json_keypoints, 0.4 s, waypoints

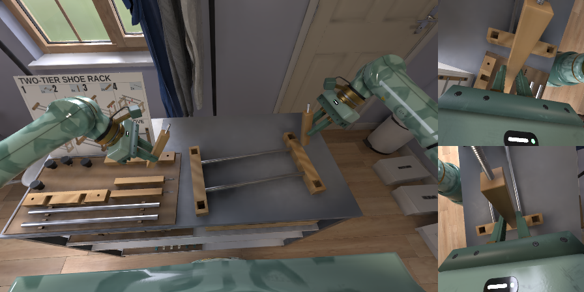R 488 -318 169, -6 50 -86, 99 12 1, 21. L 426 178 153, 8 -50 -86, -99 -14 -1, 21. Base. Camera 123 -5 595, 59 -3 -81, -5 -100 0
{"right": {"points": [494.8, -378.4, 272.7, 467.5, -320.9, 168.9, 508.4, -315.8, 169.1]}, "left": {"points": [416.6, 237.3, 257.1, 405.9, 174.8, 153.1, 446.7, 180.8, 153.6]}, "base": [0.0, 0.0, 0.000]}

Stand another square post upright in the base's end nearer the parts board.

{"right": {"points": [495.0, -377.7, 273.2, 477.9, -319.0, 169.4, 497.9, -316.6, 169.5]}, "left": {"points": [417.1, 238.5, 256.7, 416.2, 177.4, 153.0, 435.9, 180.3, 153.0]}, "base": [23.1, -65.7, 0.003]}
